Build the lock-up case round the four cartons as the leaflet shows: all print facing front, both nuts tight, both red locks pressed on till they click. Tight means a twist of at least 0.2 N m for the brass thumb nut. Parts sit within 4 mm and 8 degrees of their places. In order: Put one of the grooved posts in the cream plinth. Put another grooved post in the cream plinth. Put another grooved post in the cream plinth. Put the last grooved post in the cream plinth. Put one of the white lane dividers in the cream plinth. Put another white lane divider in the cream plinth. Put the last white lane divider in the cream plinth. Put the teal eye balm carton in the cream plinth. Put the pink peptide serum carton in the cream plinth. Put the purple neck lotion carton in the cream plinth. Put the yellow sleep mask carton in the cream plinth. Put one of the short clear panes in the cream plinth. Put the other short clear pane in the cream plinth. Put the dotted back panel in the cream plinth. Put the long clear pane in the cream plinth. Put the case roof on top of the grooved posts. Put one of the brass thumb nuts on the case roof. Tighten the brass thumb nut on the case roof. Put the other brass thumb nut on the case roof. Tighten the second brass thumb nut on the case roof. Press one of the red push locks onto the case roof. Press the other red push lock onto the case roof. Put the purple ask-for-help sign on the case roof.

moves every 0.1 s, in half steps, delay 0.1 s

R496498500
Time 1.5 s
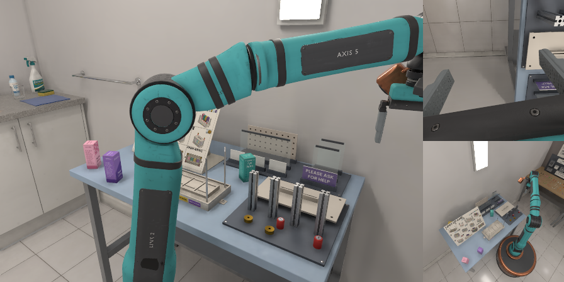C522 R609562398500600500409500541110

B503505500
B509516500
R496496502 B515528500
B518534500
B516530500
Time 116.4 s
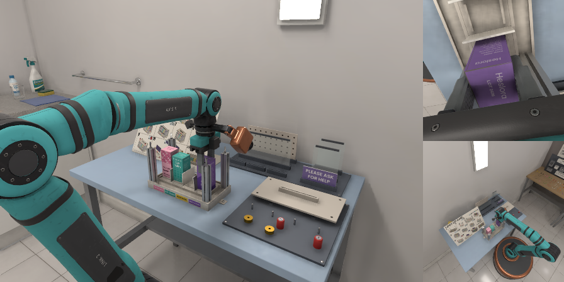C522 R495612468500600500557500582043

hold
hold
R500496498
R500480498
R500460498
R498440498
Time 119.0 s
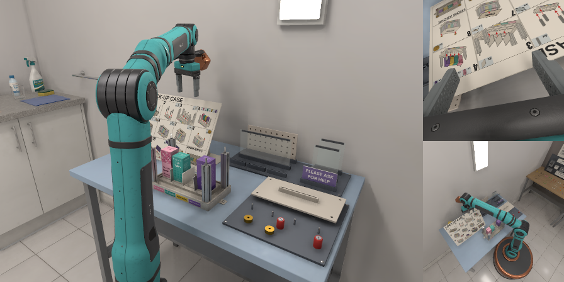C522 R474564558499600506421496561094

R451508659506408494500
R451524655506408494500
R451542651506408494500
R454566641506412494500
R459588627506420494500
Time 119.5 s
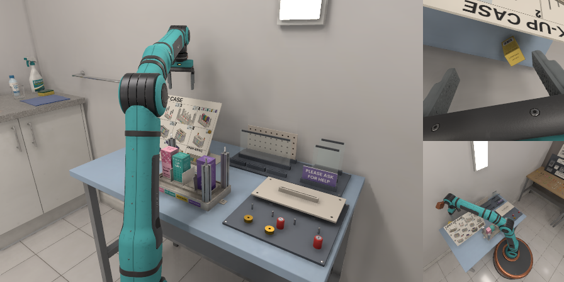C522 R463568591499600508400499499094

R467608604504434496500
R474618578504448496500
R485616549504466498500
R492602528502480498500
R495576512502490500500
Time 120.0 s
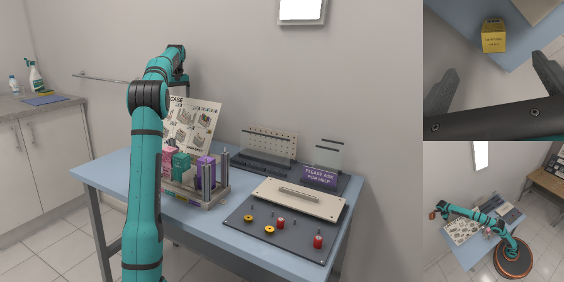C522 R457589609498600510408502460094

R498552504
R500528500
hold
hold
hold
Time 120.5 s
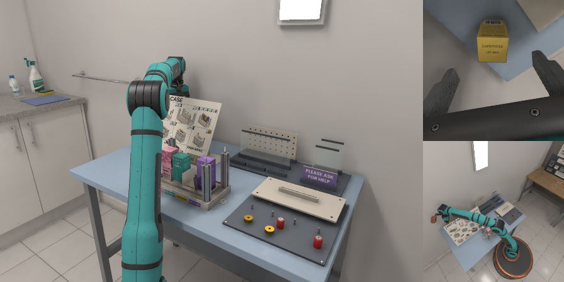C522 R457601611498599510410502456094

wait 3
R502496498
hold
hold
R502512498
R502528496
R502548496500502500500
R502556496500504500500
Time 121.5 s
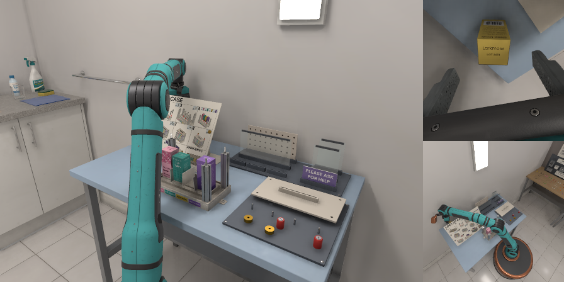C522 R457604611498599510410502456094

R502556498500514502500
R502550498500524502500
R500542498500534504500
R500534498500536504500
R500530496500528504500
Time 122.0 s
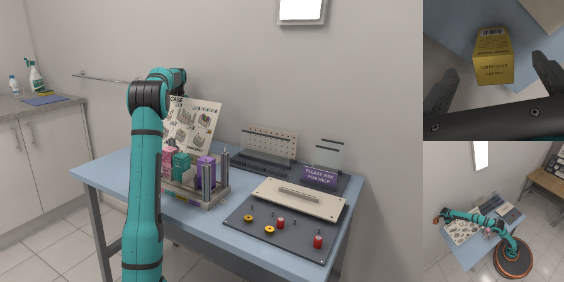C522 R457615611498599510405501470094

R502526496500518502500
hold
R500506498
hold
R500498498500500500460
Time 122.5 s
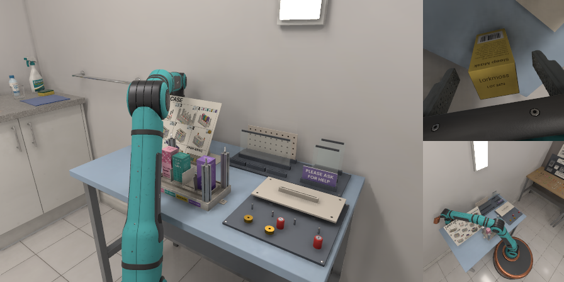C522 R457619611498599510402500480094

R500498498500500500460
R502496498500500500460
R502496498500500500460
R502496498500500500460
R500496496500500500490
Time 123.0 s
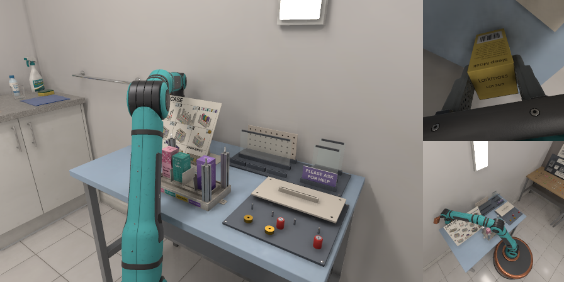C522 R457619611498599510402500480047

R500496496502500500490
R500496496502500500490
hold
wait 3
R500482498500492500500
R500468498500484498500
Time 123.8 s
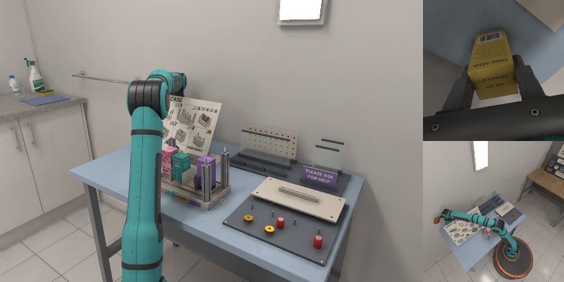C522 R457619611498599511402500480047

R500452498500468496500
R500444498500458496500
R502436498500464496500
R502432498
R498430498
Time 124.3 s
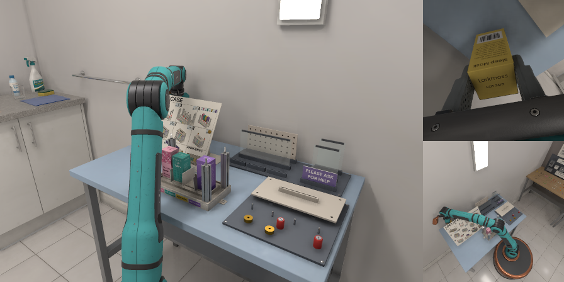C522 R457608611498599510409502458047

R488428499
R466420504500498500500
R437408508
R403406509500496500500
R377412507500494500500
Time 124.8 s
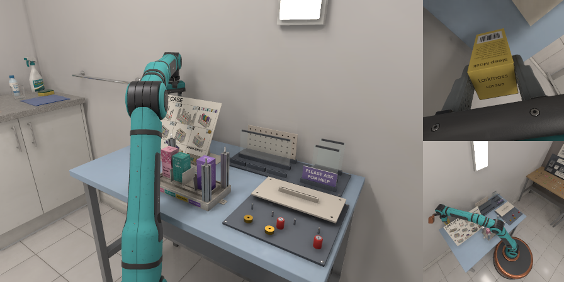C522 R451594612498599510410503457047

R358426502500490500500
R350440493500486502500
R345454475500482502500
R349464455500478502500
R359476426498470500500
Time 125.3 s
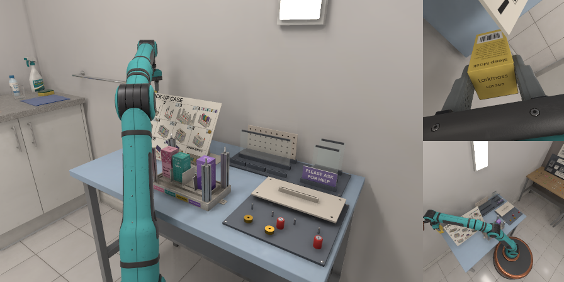C522 R421581612497600509414502449047

R377488399498464500500
R411502373498458502500
R444512352498454502500
R483522340498452502500
R510532336498452502500
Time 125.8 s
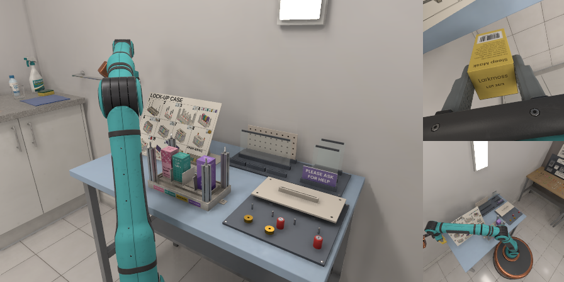C522 R399581586495600507434502425047

R533536340498454502500
R549540345498456504500
R563542350498458502500
R571544353498460502500
R574548357498462502500
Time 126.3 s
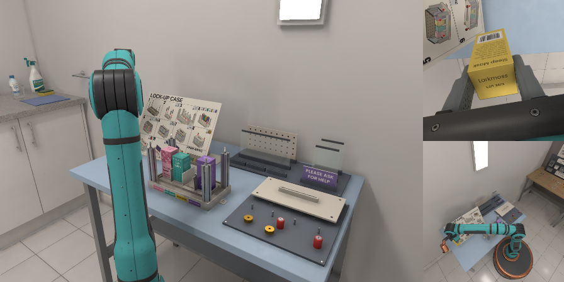C522 R408590554492600504462501408047

R578552363500464502500
R579558375500466502500
R576562387500468502500
R564564410500474500500
R551564431498480500500
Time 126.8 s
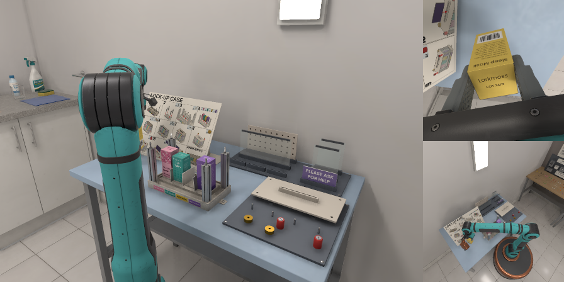C522 R424603529489599502486501401047

R533552456
R520540473498494500500
R509522487
hold
hold
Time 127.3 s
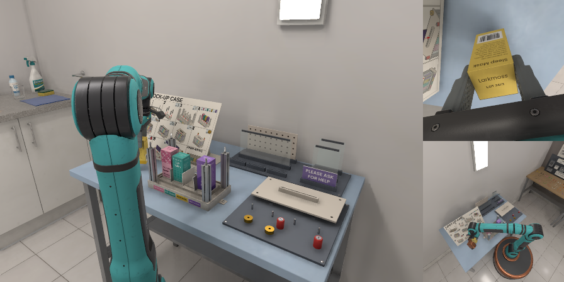C522 R428611523489599501491500400047

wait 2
R500504498
R500512498
R500520498
R500522498502500500500
R500524498
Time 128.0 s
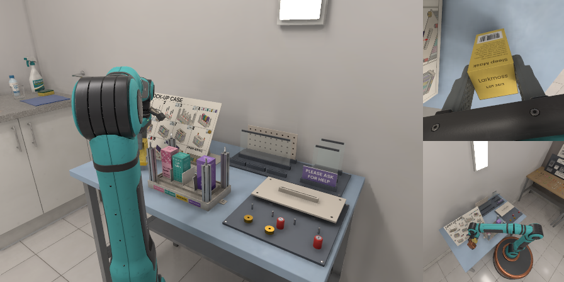C522 R428614523489599501491500400047

R500522498
R500522498
R500518498
R500512498
hold
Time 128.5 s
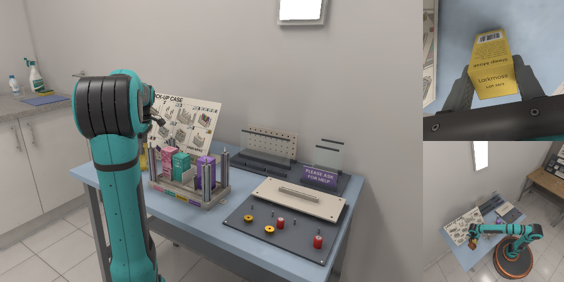C522 R428619523489599501491500400047

hold
hold
R500498498500500500511
hold
hold
R500498498
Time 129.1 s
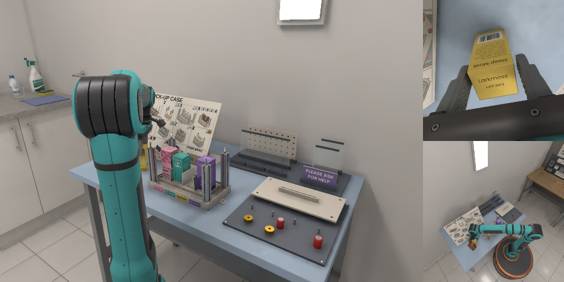C522 R428619523489599501491500400058

R500488498
R502472498
R504454498
R506446496
R504446496500512500500
R502452498496530498500
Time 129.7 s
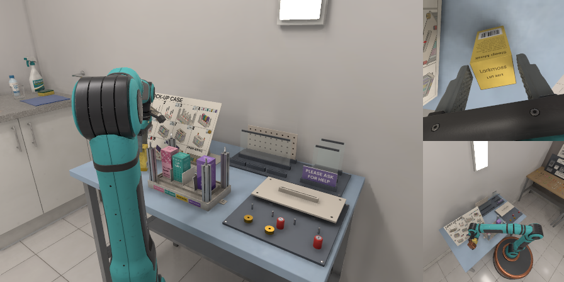C522 R428613523489599501491500400058

R500462498494554496500
R498472500492572495500
R496480498492584495500
R496484498494590496500
R496488498494592494514
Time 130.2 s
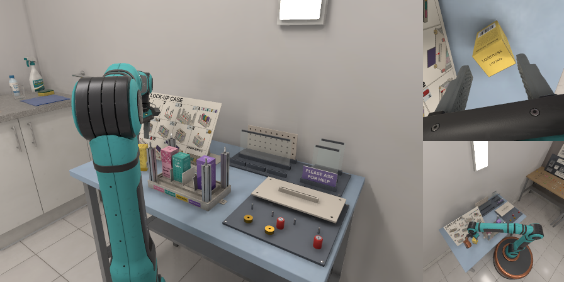C522 R428606523492600501455497411058

R498488498494592494500
R496492498496592496500
R496492498496592496500
R496494498498590494500
R496494498498584494500
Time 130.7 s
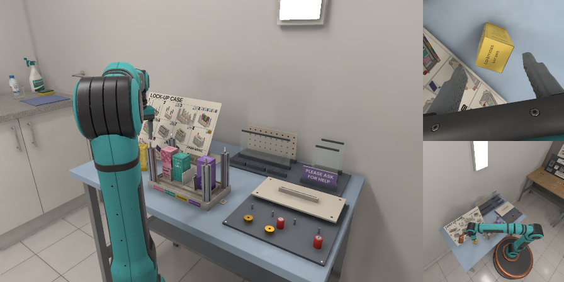C522 R427605523496600500409497459072

R498496498498570494500
R500498498500554496500
R500498498500534498500
hold
hold
